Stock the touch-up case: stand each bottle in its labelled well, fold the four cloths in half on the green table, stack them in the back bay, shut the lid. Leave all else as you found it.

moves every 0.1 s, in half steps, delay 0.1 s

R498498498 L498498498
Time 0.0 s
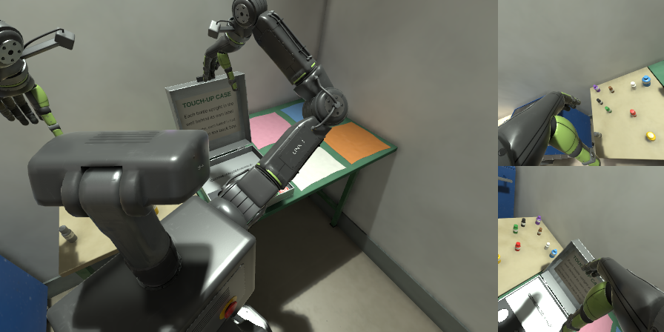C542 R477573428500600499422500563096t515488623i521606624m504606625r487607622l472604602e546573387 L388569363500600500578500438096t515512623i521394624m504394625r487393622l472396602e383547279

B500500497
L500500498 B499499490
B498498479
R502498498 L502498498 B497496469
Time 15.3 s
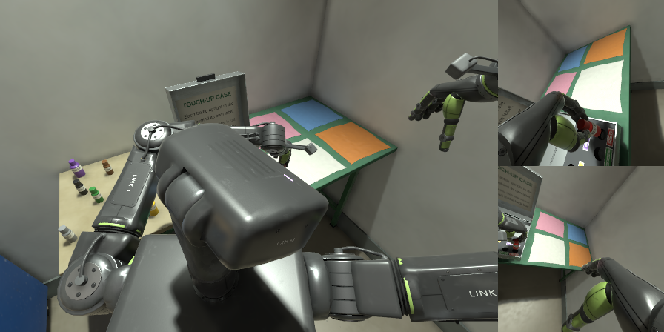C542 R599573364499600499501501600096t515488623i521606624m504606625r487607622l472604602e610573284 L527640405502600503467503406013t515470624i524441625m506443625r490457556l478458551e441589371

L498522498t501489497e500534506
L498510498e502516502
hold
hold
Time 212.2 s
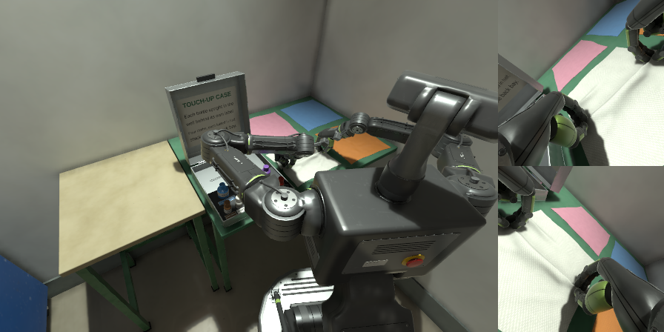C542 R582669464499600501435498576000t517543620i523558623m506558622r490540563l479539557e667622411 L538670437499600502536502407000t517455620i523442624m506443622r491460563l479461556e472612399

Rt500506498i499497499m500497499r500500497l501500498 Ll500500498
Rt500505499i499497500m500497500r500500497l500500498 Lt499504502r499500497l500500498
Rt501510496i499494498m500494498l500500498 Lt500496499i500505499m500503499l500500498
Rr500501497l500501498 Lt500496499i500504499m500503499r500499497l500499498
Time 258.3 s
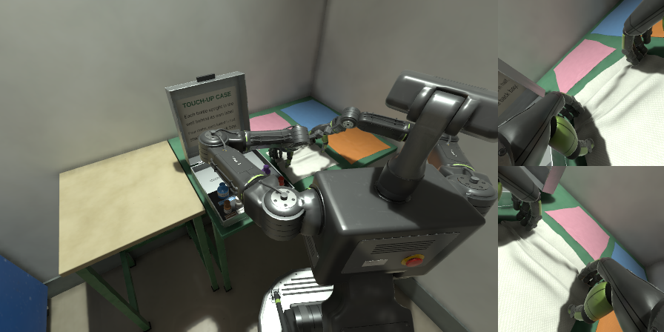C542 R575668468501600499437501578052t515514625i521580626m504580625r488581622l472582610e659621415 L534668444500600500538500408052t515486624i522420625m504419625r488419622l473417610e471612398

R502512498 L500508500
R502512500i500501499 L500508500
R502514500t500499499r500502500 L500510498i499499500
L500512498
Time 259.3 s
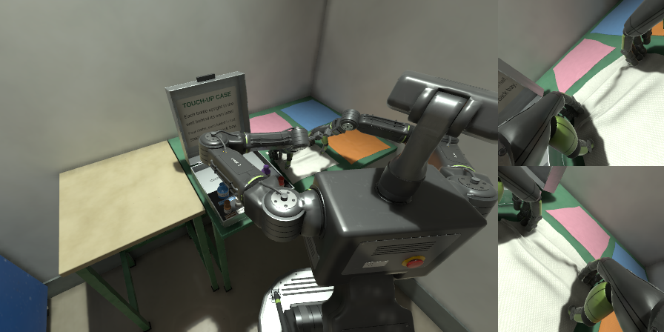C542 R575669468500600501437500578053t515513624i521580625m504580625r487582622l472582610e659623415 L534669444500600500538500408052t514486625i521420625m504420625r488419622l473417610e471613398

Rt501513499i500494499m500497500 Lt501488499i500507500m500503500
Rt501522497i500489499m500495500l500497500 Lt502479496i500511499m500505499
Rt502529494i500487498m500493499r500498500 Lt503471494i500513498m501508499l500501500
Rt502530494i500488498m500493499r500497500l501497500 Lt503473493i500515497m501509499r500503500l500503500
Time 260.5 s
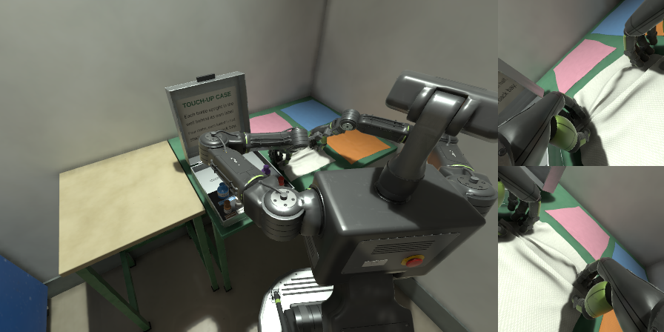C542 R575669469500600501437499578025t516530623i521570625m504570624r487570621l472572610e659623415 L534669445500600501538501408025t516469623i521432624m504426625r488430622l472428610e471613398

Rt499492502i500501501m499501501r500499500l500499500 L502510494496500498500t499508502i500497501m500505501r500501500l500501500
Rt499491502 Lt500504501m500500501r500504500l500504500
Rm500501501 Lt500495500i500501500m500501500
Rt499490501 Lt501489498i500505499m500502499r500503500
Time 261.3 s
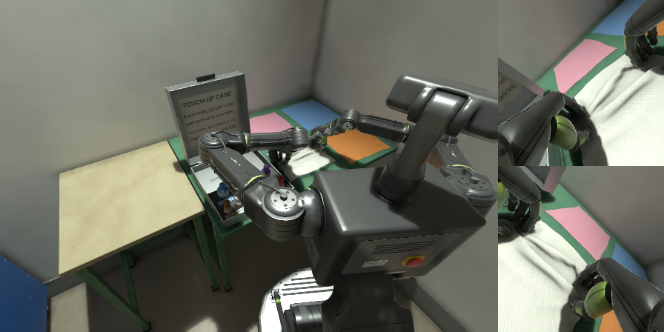C542 R575669469500600500437500578029t515526624i521570626m504570625r487569621l472571610e659623415 L534669445500600501539501408018t516461621i521431625m504427624r488432622l472429610e471613398

Rt501517496i500490498m500495499 Lt501493498m500506500r500502500l500503500
Rt502522494i500487497m500494498r500496500 Lt500499501i500505499m500506500r500503500l500503500
Rt502521493i500489497m500492498r500497500l500498499 Lt499503502i500504500r500503500l500503500
Rt501509497m500492499r500497500l500497499 Lr500503500l501503500
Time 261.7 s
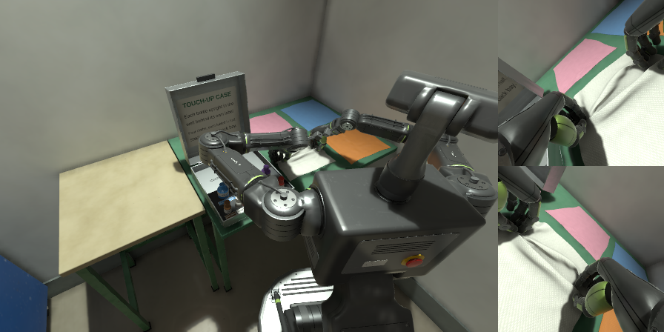C542 R575669469500600501437499578011t516539621i521560624m504569625r487565621l472566610e659623415 L534670445500600501539501408002t517451618i521438623m504429624r488434622l472432610e471613398

Rt500501500r500497500l500497500 Lt500501501m500506500r500503500
Ri500498500r500497500 Lt500501501l500502500
Rt500503499i499496499m501492499l501498500 Lt500497500i499505499m500505500
Rm501492499r500498500l501498500 Lt501494497i499507498m500507499r500501500l500502500
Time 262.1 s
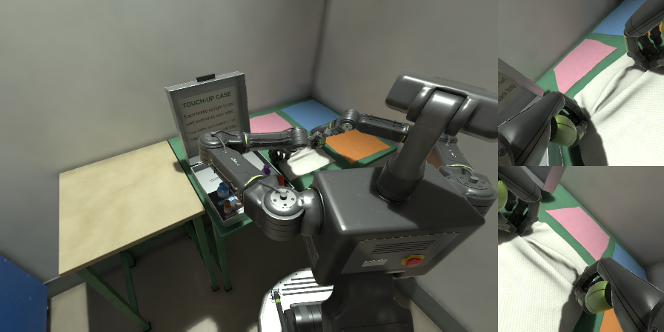C542 R575669469500600501437499578002t517546619i521557623m503567625r487561621l472563609e659623415 L534670445500600501539501408003t517453620i521440624m504431624r488437622l473435610e471613398

Rt500503499 Lt500495498r500502500
Rt500501500i500497499r500498500l500498500 Lt500497498i500506498l500502500
Rt500500501i500498500 Lt500500501i500505499m500503500
Rt500498501i500499500 Lt500502501i500504499r500501500l500501500
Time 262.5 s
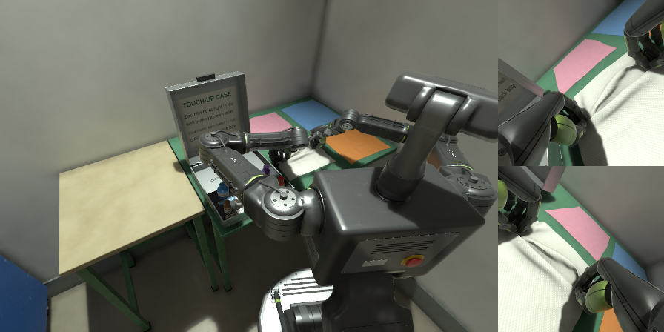C542 R575669469500600501437499578000t516546619i520556623m504565624r487559621l473561609e659623415 L534670445500600501539501408000t516451619i520440624m504437623r488439622l472437610e471613398

Rt500497502m500495500r500499500l500499500 Lt500505502i500503499m500499501
Ri500499500r500499500l500499500 Lm500500501r500502500l500502500
Rt500501500i500498500 Lt500502501i500505499
R504510494m500494499r500499500l500499500 Lt500498500m500501500
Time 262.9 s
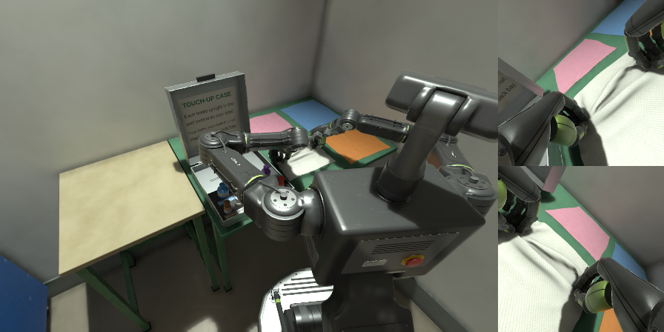C542 R575669469500600501437499578003t516543621i520556624m504565625r487557621l472559609e659623415 L534670445501600501539500408002t516455621i521439624m504437624r488441622l472439610e471613398

Rt501504499i500497500r500499500l500499500 L504508494i500506499
R504508494m500493499
Ri500497499r500499500l500499500 L503506492t500498499m500501500
R504506496t501503499m500493499r500498500l500498500 Li500506499
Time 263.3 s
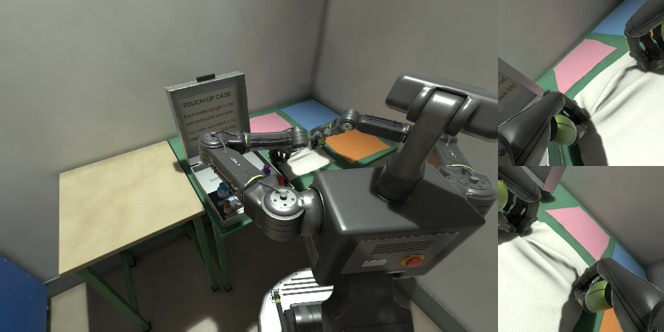C542 R575669469500600501437499578000t516544621i520555624m504563625r487556621l472558609e659623415 L534669445500600501539500408000t516454621i521440625m504438624r488442622l472440610e471613398

Rt500504499i500496499 Lt500498499m500501500r500501500
L504504494
R504504494i500496499r500499500l500499500 Li500507498m500501500l500501500
Rt501504498i500495498m500496499r500499500l500499500 Lt500499500
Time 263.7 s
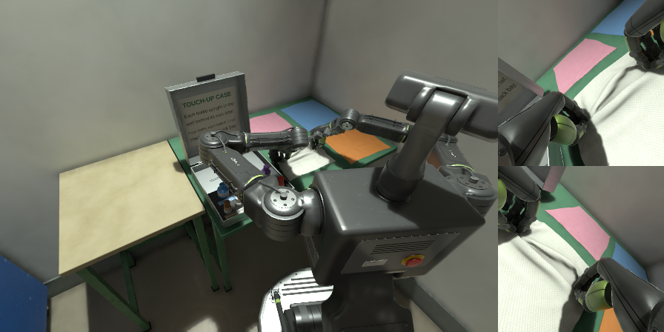C542 R575669469500600500437500578000t515545621i521555624m504559624r487554621l472556609e659623415 L534669445500600500539500408000t516452620i521440625m504439624r488442622l472440610e471613398

R504504496t501504498r500498500l500498500 L502504494
R502504496498500498500m500498500 Lt500498500m500501500
Rt501504499 Lr500501500
Ll501501500
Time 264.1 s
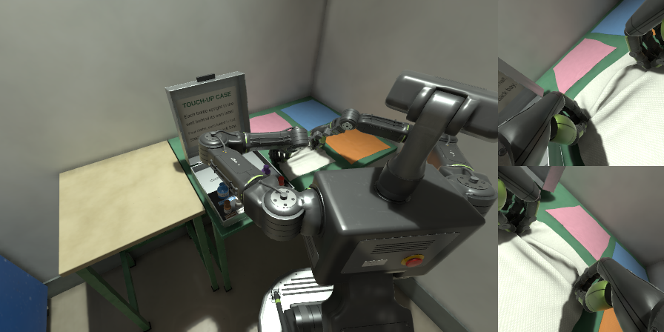C542 R575669469501600500437501578000t515546621i521555624m504556624r487553621l472555609e659622415 L534669445500600500539500408000t516452620i521441625m504439624r488442622l472441610e471613398

Lt500498499i499507498m500501500
Rm500499500
R502502496i500493498 Lm500501500r500501500
R502498496t501504498r500499500 L502498496t500498499
R502494496l500499500 L502494494
R502490496t501505498 L502490496l500501500
R500486498 L500488498m500501500
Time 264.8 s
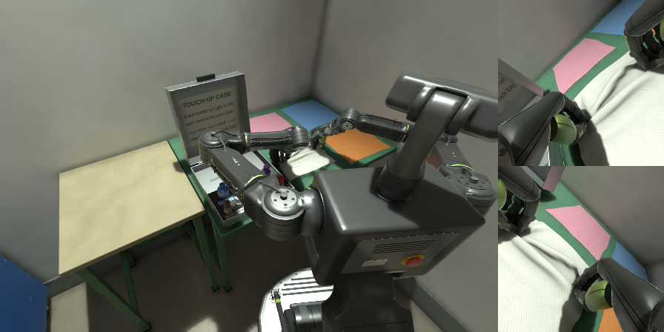C542 R575669469501600499437501578000t515546621i521554625m504554624r487552621l472554609e659622415 L534669444500600499539499408000t516452620i520444624m504440624r488444622l473442610e471613398

R500486498 L500486498
R500486498 L500486498
R500486498t500496503i500497501m500498501r500495500l501495500 L500486498t501496499
R500488500 L500488498
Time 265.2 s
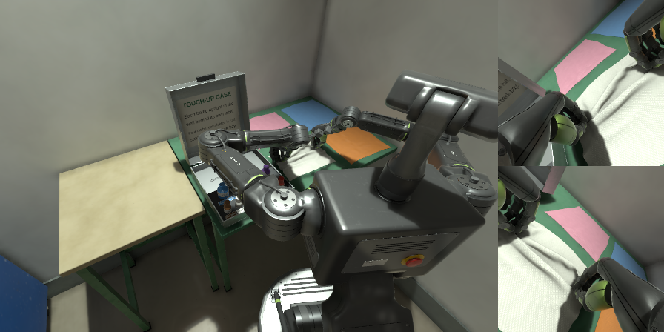C542 R575666468501600499437501578000t515546621i521554625m504554624r487552621l472553609e659621416 L534667444500600499539499408000t515453620i520443624m504441624r488444622l473442610e471612398

R500488498i499496500m500497501r501500500l501500500 L500488498t500506504i501502501m500503501r500505500l500506500
R500488498m500500501l500503500 L502488498t500506504l500505500
R500490498t501507498i499494498m500498499r500503500 Lt500504503i500503501m500503501e502492502
Rt502513495i499491497m500497498 Li500505500m500505500
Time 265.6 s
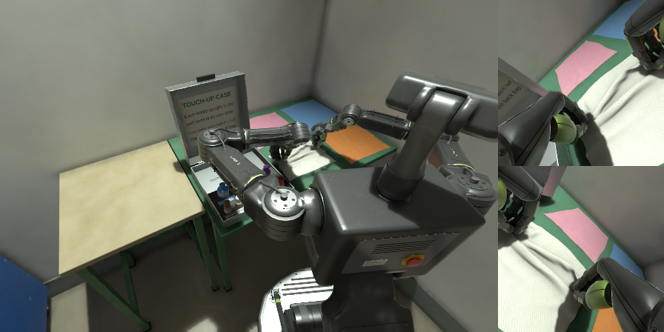C542 R575664468501600499437501578000t515541624i521552626m504552625r488550621l473551609e659620416 L534664444500600499539499408000t515457623i521444626m504443625r488448622l472447610e471611398

Li500505500m500505500
Rt501505498i500495498m500499500 Lm500505500
Rt501502499i500497498m500501500r500501500l500501500 Lt501500500i500502499m500501500r500499500l500499500
R500498500t501498500i500500499m500503500r500504500l500503500 Lt500501500i500500499m500499500r500497500l500497500
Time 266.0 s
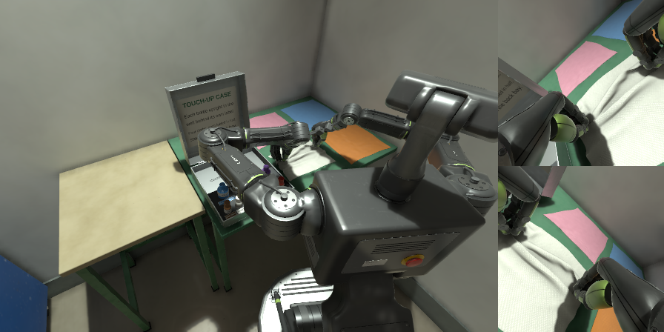C542 R575664468501600499437501578000t514544623i521552626m504551624r487551621l472553609e659620416 L534664444500600499539499408000t515458625i521447626m504448625r488449622l473447610e471610398

R498498500t500491501i500508500m500508501r500509500l500505500 L500498500t500505500i500496499m500494500r500493500l500495500
R498498500t500493501i500505500m500505501r500506500l500506500 Lt501501499i500495500m500497500r500497500l500497500
R498498502t500490501i500509500m500508501r500509500l500506500 Lt501505499i500489501m500493500r500493500l500494500
Rt500496500i500503500m500503500r500503500l500505500 Lt500502500i500496500m500498500r500498500l500497500
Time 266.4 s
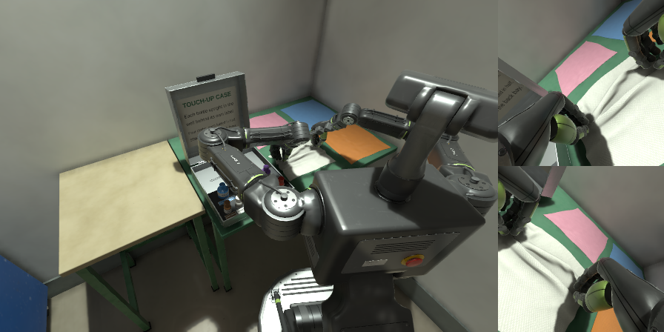C542 R575664469501600499437501578005t515537624i521557625m504557625r487557621l472558609e658620416 L534664444500600499539499408001t515462625i521447625m504445625r488444622l473443610e471610398

R498498500t501493500i500507500m500507500r500507500l500508500 Lt500506500i500494500m500494500r500494500l500494500
R498498500t501498500i500503500m500503500r500502500l500505500 L500498500t500503500i500499499m500497500r500497500
R498498500t500493500i500507500m500507500r500507500l500508500 Lt500505500i500495500m500495500r500495500l500494500
R500498502t500497500i500503500m500503500r500503500l500503500 Lt500503500i500497500l500497500
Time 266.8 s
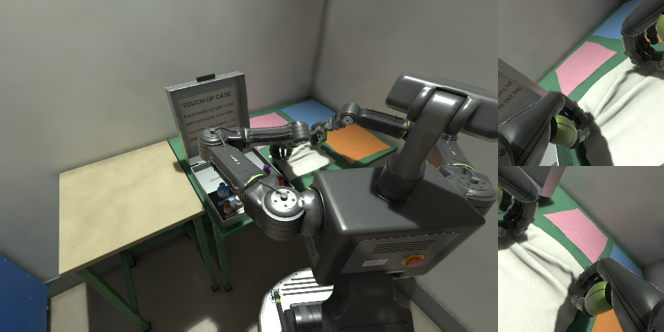C542 R575664469501600499437501578018t515530624i521563625m504563625r487564621l472566609e658620416 L534664445500600499539499408011t515466624i521440626m504440625r488439622l472438610e471610398

R500498502t500493500i500506500m500507500r500507500l500506500 Lt500505500i500496500m500496500r500496500l500496500
R498496500t500497500i500502500m500503500r500503500l500502500 Lt500503500
R498496500t500494500i500506500m500506500r500506500l500506500 L500498500t500504500i500496500m500496500r500496500l500496500
R498498500t500497500i500503500m500502500r500503500l500503500 Lt500503500
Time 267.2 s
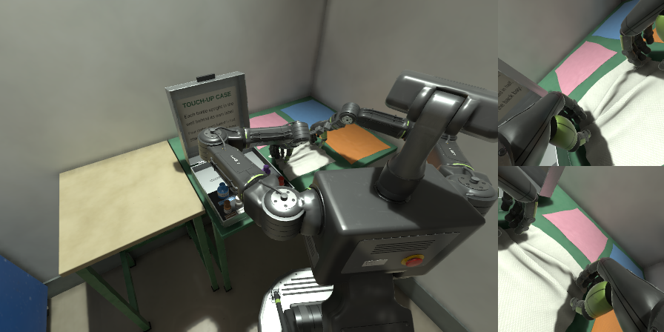C542 R574664470501600499437501578030t515525624i521569625m504569625r487570621l472571609e657620417 L534664445500600499539499408020t515471624i521436625m504436625r488435622l472433610e471610398

R498498500t500494500i500507500m500506500r500506500l501507500 Lt500504500i500496500m500496500r500497500l500496500
Rt500497500i500503500m500503500r500502500l501503500 Lr500498500
R500498500t500493500i500506500m500506500r500506500l500506500 Lt500504500i500497500m500497500r500497500l500496500
R498498502t500497500i500502500m500502500r500502500l500502500 L500498500i500497500m500497500r500497500
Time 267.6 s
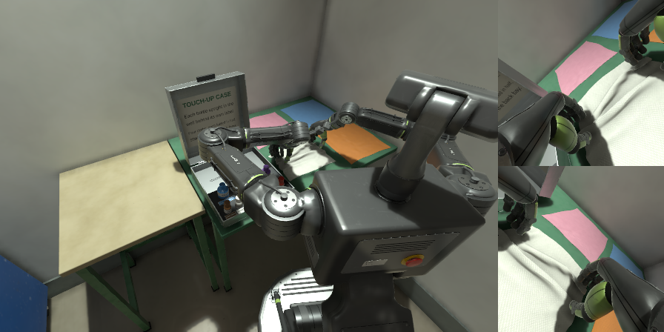C542 R574664470501600499437501578040t515520624i521575625m504575625r487575621l473577610e657620417 L534664445500600499539499408028t515475624i521432625m504431625r488431622l472429610e471610398

Rt500493500i500506500m500506500r500506500l500506500 Lt500504500i500496500m500497500r500496500l500497500
R498498500t500497500i500503500m500503500r500503500l500503500 Lm500497500l500497500
R498498500t500494500i500506500m500507500r500507500l500506500 Lt500503500i500497500m500497500r500497500l500497500
R498498500t500498500i500502500m500502500r500503500l500502500 Lt500503500i500497500m500497500r500497500l500497500
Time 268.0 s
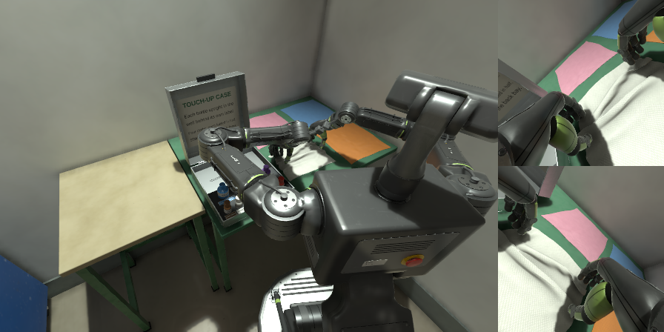C542 R574664471501600499437501578051t515514624i521580625m504580625r487580621l472583610e656620417 L534664445500600499539499408035t515478624i521428625m504428625r488427622l472426610e471610398

R498500500t500494500i500506500m500505500r500506500l500505500 L500498500m500497500r500497500l500497500
R500502500i500504500 L500500500t501502500
R500506500 L500506498
R500512498 L500514498
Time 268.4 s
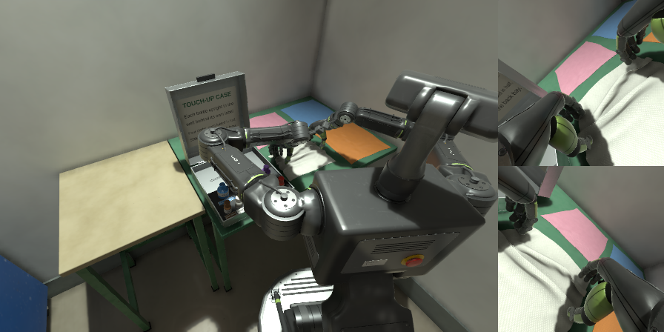C542 R573664472501600499437501578061t515509624i521585625m504585625r487586621l472588610e656620417 L534664445500600499539499408041t515481624i521425626m504425625r488424622l472422610e471610398

R500514498l500501500 L500516498
R500514498 L500516498
R500512498 L500512498
R500510498 L500508498
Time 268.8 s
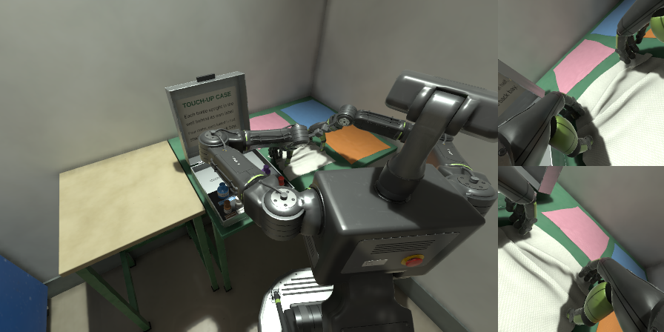C542 R573667472501600499437501578064t515507624i521586625m504586625r487587621l472589609e656622417 L534668445500600499538499408042t515481624i521425626m504424625r488424622l472422610e471612398

R502508498 L500506500
R502506498 L500508500
R502508498m501501500
R500506500498500500500
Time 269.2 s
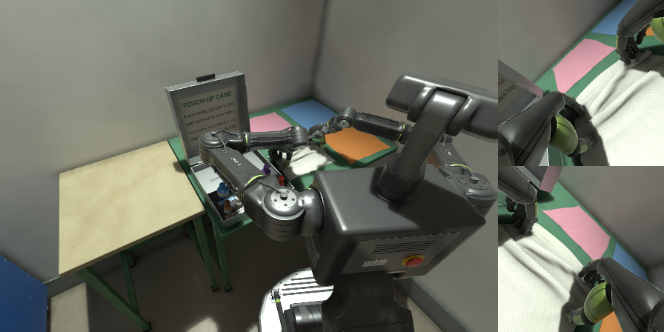C542 R573669472501600500437501578064t515507624i521586625m504586625r487587621l472588609e656623417 L534669446500600500539500408041t515482624i521426625m504425625r488424622l472422610e471613398

Li500498500
R500506498
Rt501499500i499502500m500504501r500502500l500502499 Lt500503500i500495500m501496501r500497500l500497500
Ri499503500 Lt500504500i500494500m501495501
Rt501498500m501505501 Li500494500m501494501
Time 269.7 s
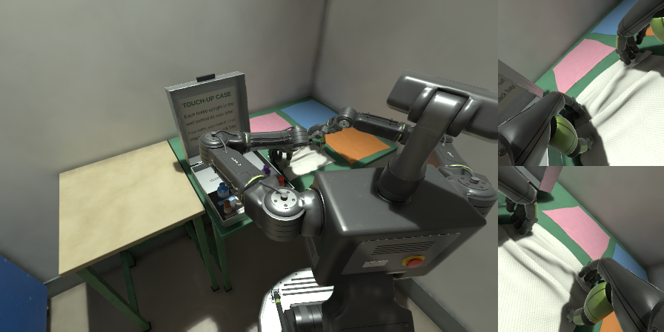C542 R573669472500600500437500578064t515507624i521586625m504585625r487587621l472588609e656623417 L534669446500600500539500408042t515482624i521425625m504425625r488423622l472421610e471613398

Ri500503500m501505501 Lt500504500i500495500
Rt501496500i500503500m501507501r500502500l500505498 L500506498t500506500i500493500m500491501r500498500l500498500
Ri500502500m500508501 Lt500507500i500493500m500490501r500497500l500497500
R500506498t500495500m500509501 Li500493501m500490502
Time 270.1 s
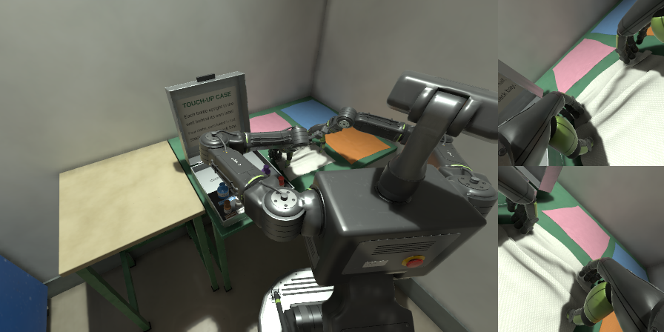C542 R573669472500600500437500578066t515506624i521589625m504586625r487589621l473587610e656623417 L534669445500600500539500408047t515485624i521421625m504424624r488421622l472419610e471613398

Rt500496500m500509501l499504499 Lt500505501m500491502
Rt500495500i500501500m500512501r500502500l499505498 Lt500506501i500493501m500488502r500497500l501497500
Rt500495500m500512501 Lt500502500i500493500m500488501
Rt500494500i500503500m500515501r501503500l499505498 Lt500503500i500491500m500485501r500495500l500496500
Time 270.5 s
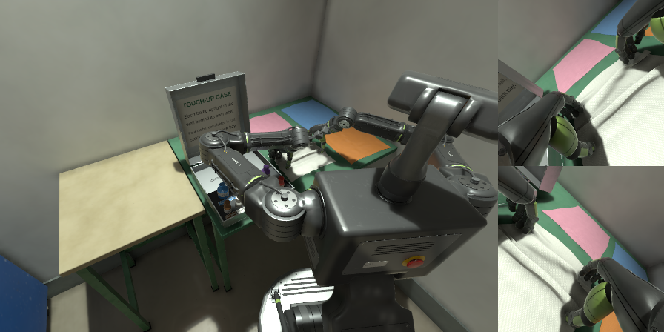C542 R573669471500600500437500578072t515502624i521590625m504587625r487591621l473590609e656623417 L534669445500600500538500408058t515491625i521417626m504420625r488418622l472415610e471613398

Rm500515500 Li500492499m500486500
Rt500496500i500504500m500517500r500504500l499506498 Lt501505500i500492499m500483500r500494500l500496499
Rt500499500m500515499 Lt501505499i500497499m500484500r500496500
Rt500499500i500504500m500515499r500504500l500505498 Lt501508499i500499500m499485499r500494500l500495498
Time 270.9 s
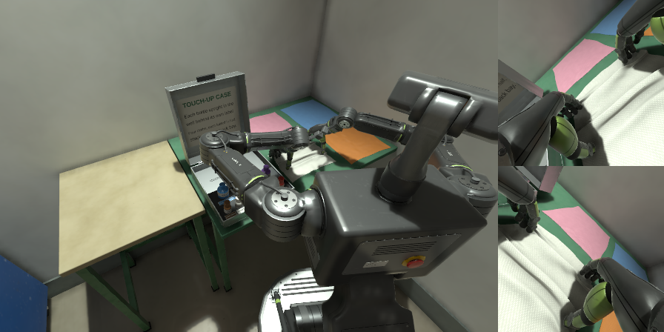C542 R573669471500600500437500578083t515497625i521594626m504595625r488594621l473593608e656623417 L534669445500600500538500408070t515493625i521407625m504410625r488413622l472411609e471613398

Ri500502500 Lt501509499i500502500
Rt500497500i500503500m500510499r500503500l500503498 Lt500506500i500500501m499488500r500496500l500496498
Lt500505500i500499500m499490500r500497500l500495498
Rt500495499i500503500r500503500l500503498 Lt500505500i500497500m500489500r500496500l500494498
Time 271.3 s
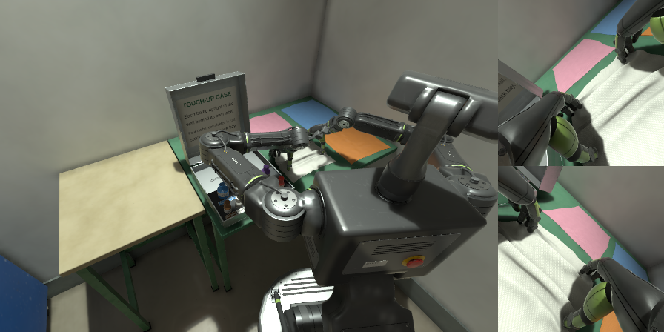C542 R573669472500600500437500578091t515496625i521597626m504606625r488598621l472598606e656623417 L534669445500600500538500408082t515501624i521406625m504402624r488407622l473408608e471613398

Rt500494499m500501500 Lt500506500i500495500m500490500r500496500l499494497
Ri500503500m500493501r500502500 Li500495500
Rt500497499i500502499m500497501r500499500l499503499 Li500498500r500498500
Rt500506501i500499500m500495501r500497500l499501500 Lm500493500r500501500l500498499
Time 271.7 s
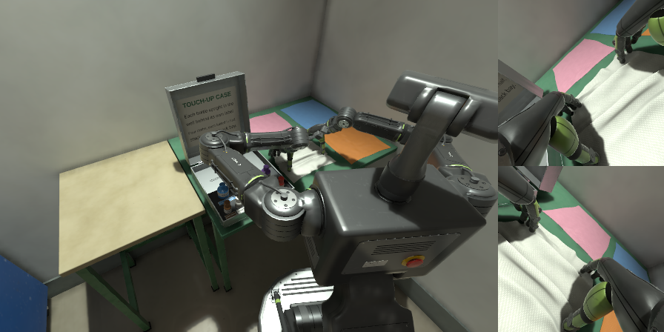C542 R573669472500600499437501578096t515492624i521599626m504610624r488601622l473597606e655623417 L534669445500600500538500408092t515507624i521402625m504398625r487403622l473404607e471613398

Rt500508501i500497500 Lt500493502i500503501m500500501r500504500l499500500
Rt500508502m500496501 Lt500492502i500504501m500501501
Rt500505501i500499500r500501500l500501500 Lt500493501i500502500m500501500r500501500l499499500
Rt500499500i500503500r500504500l500504498 Lt499500500i500497500m500499500r500495500l500494497
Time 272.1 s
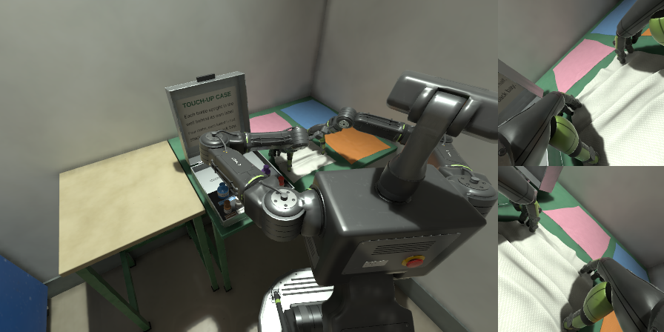C542 R573669472500600499437501578094t515494624i521599626m504609624r488598621l472598606e655623417 L534669445500600500539500408090t515506625i521403626m504399625r487405622l472406608e471613398

Rt500496499i500505499r500506500l500505497 Lt500505499i500493499m500497500r500491500l500493497
Rt500495499i500505499r500506500l500505498 Lt500506499r500492500l500493496
Rt500495499i500504499m500496501 Lt500506498i500495499m500496500
Rt500496499m500495501 Lt500505499i500498500
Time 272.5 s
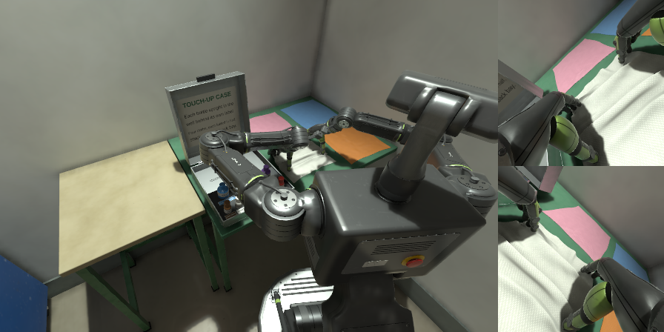C542 R573669472500600500437500578096t515492624i521601626m504608625r488604622l473601604e655623417 L534669446500600500539500408093t515507625i521398625m504400625r487398622l472399604e471613398

Rt500497499i501504498 Lt500501500m500495501
Rt500496498i501503499m500496501r500502500l500501499 Lt500501500i500499500m500493501r500498500l499495498
Ri500501500 Li500498499m500491500r500497500l499495497
Rt500499500m500496502r500501500l500501500 Lt500501500m500490500
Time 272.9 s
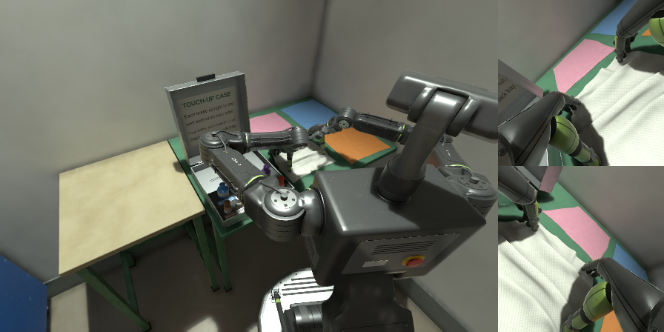C542 R573669472500600500437500578096t515488623i521606624m504608625r487606622l472603603e656623417 L534669445500600500539500408096t515511623i521396625m504399625r487396622l473400605e471613398

Rt500501501m500495502l500499501 Lm500489499l500498499
Lm500488499l501500500
Rl500501500
Rm500494501 L498506500m500490499l500500501
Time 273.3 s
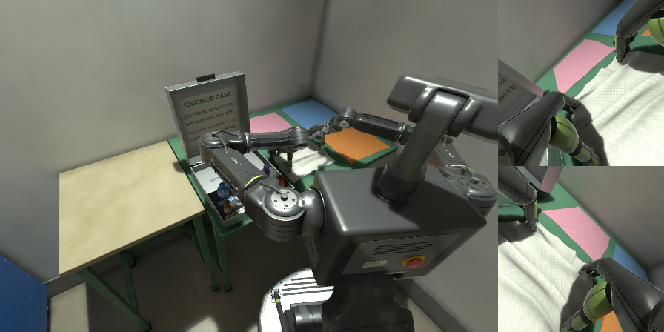C542 R573669472500600500437500578096t515487623i521606624m504608625r487607622l472603603e656623417 L534669445500600501539501408096t515512623i521399626m504396626r487394622l472396602e471613398

Lm500490498
hold
hold
Rm499494501
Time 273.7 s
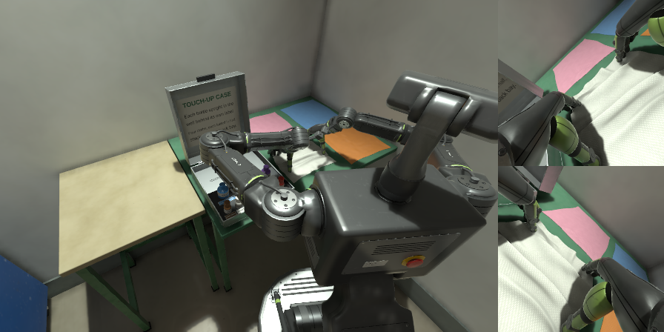C542 R573669472500600500437500578096t515488623i521606624m504607625r487607622l472603603e656623417 L534669445500600500539500408096t515512623i521399626m504391625r487393622l472397603e471613398

Li500494498m499497499
Li501493498
Lm499500500
Rm500494501 Li501495498m499501500
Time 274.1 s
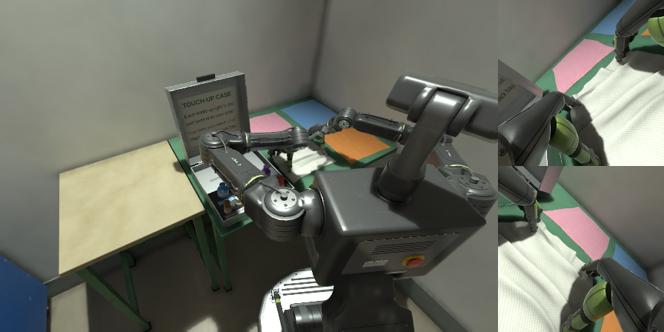C542 R573669472500600500437500578096t515488623i521606624m504607625r487607622l472603603e656623417 L534670445500600500538500408096t515512623i521395625m504388624r487393622l472397603e471614398

Li500501500m499502501
Lm499503501
Rm500494501 Lm499504501
hold
Lm499505501
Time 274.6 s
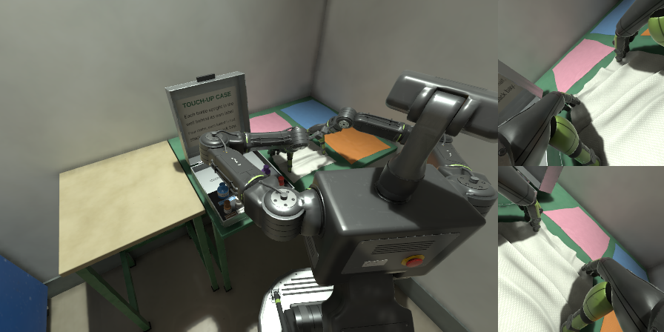C542 R573669472500600500437500578096t515488623i521606624m504607625r487607622l472603603e656623417 L534670446500600500538500408096t515513623i521394624m504389624r487393622l472397603e471613398

Lm499506501
hold
Lm500507502
Rm500494501
Lm499508502
Lm499508502
Lm499509502
hold
Rm500493502 Lm499509502
Lm499510502
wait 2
R504496496m499493501 L500494494m499510501
R504484496 L500484494
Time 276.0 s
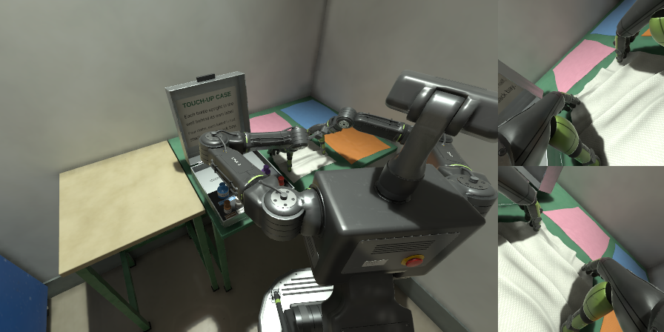C542 R573669472500600500437500578096t515488623i521606624m504606626r487607622l472603603e656623417 L534669446500600501538501408096t515512623i521394624m504393625r487393622l472397603e471613398

R502476496 L502476496
R500472498t500501500i500497501m500500499r500496500l500498501 L502472498t500499501i500502501m501498500r500501500l500499500
R500478496t500502501i500498501m501504499r500498500l499500500 L500478498m501495499
R502486496t500504501i500497501m501502499r500496500l500499501 L500488500t500496501i500504501m501497499r500504500l500502501
